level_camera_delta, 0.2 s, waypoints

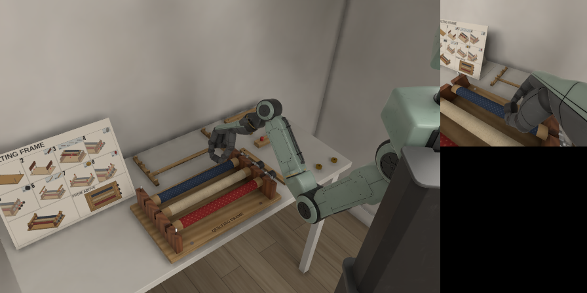R 24 902 1050, -30 87 -40, -68 9 72, 12, tips 20 35 148, 21 79 149, 8 54 76, -13 51 67. Base. Camera 1871, 2 63 78, 100 -4 0

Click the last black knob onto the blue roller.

R543504534491503508488t501515496i502485496m500500500r500500500 B500500500
